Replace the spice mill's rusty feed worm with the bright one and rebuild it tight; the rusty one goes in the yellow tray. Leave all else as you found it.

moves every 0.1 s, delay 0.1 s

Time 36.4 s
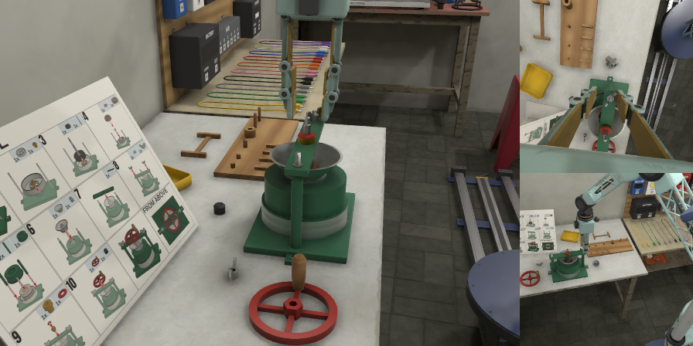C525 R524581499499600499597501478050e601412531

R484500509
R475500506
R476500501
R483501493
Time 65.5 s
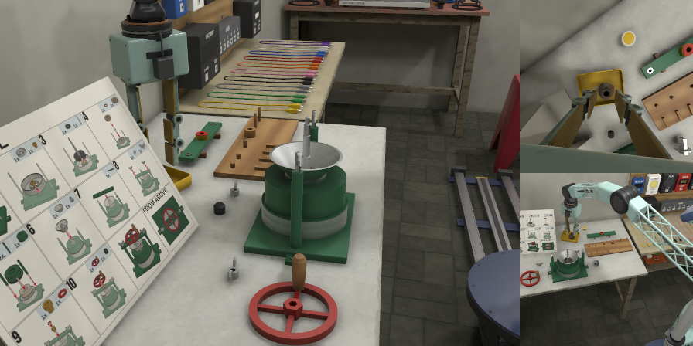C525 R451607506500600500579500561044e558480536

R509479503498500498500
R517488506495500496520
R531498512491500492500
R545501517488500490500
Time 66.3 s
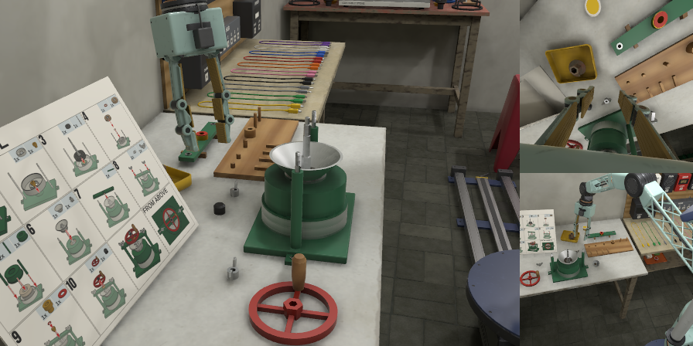C525 R478602515516596477579501561064e562459550

R554504520485499486500
R554504520485499486500
R554504520485499486500
R552505520485499486500
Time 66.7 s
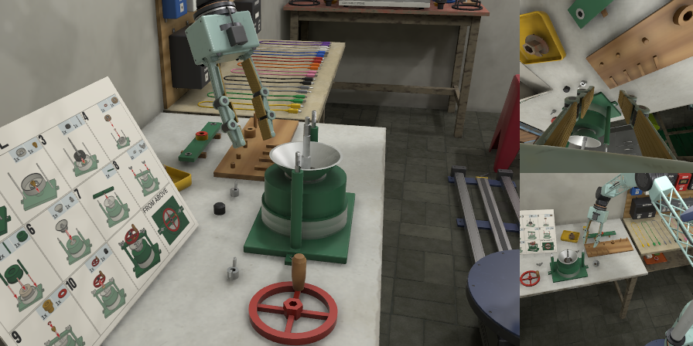C525 R500604522531586459579501561064e563454564

R543504516486499487500
R532504512489499489500
R523505509493499492500
R517506506
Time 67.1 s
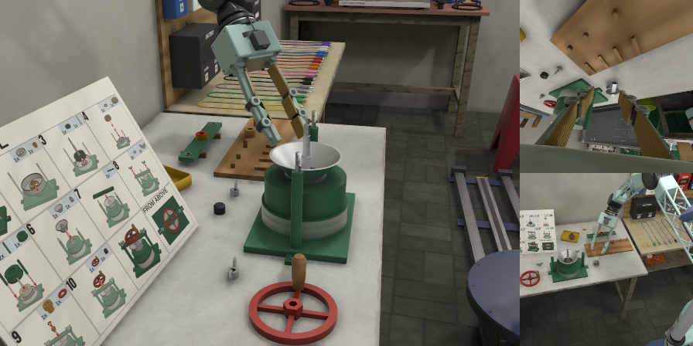C525 R516605528541572445579501561064e561456576

R510506504499499497500
R506504502
R502503501
hold
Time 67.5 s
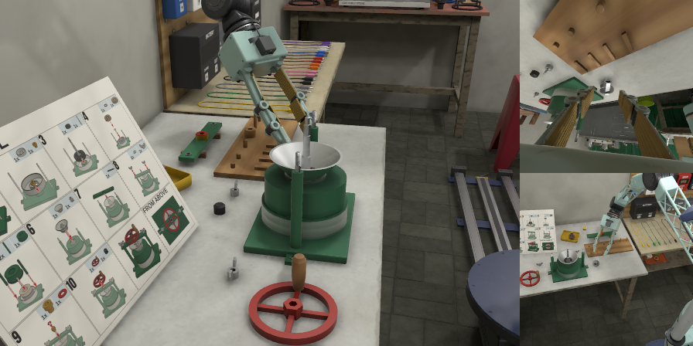C525 R520607530544570444579500562064e560458578

hold
R505507495
R509514489
R513520484
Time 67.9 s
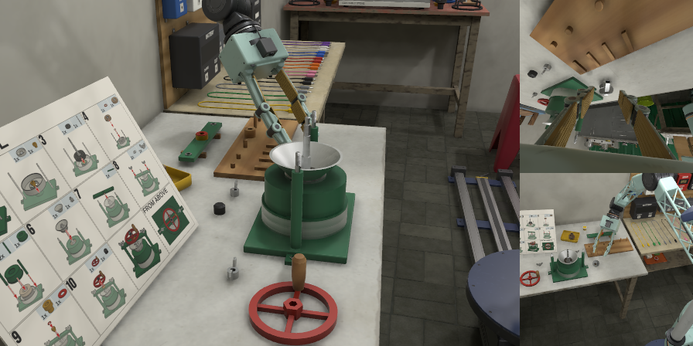C525 R522609528544570444579500562064e560459577

R514521483
R513519484
R510516487
R506510493
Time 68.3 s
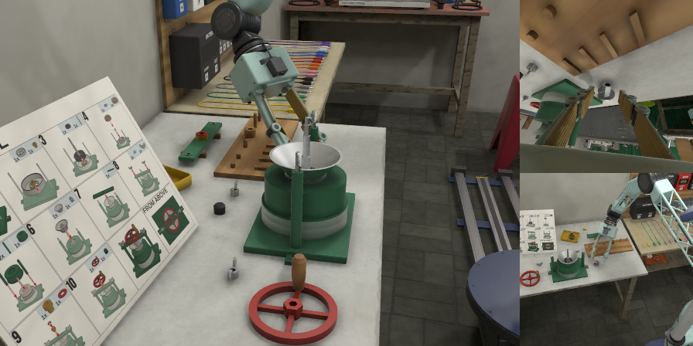C525 R527618521545570444578500562064e558463572

R503506496
hold
hold
R500500500499500500460
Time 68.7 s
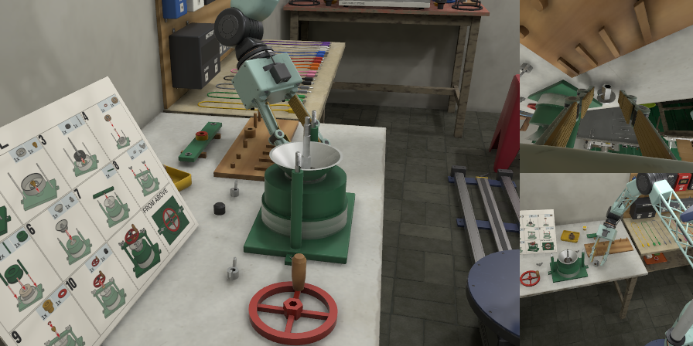C525 R528619520544570444579500562064e558463571

R500500500499500500460
R500500500500500500460
R501499500500500500460
R500500500500500500460
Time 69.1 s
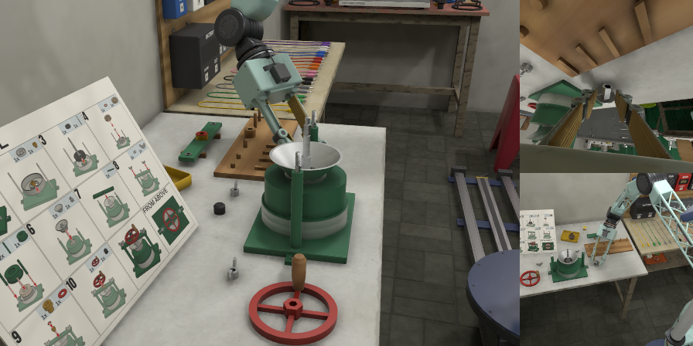C525 R528619520544570444578500562046e558464571

R500500500500500500490
R500500500500500500490
R500500500500500500490
hold
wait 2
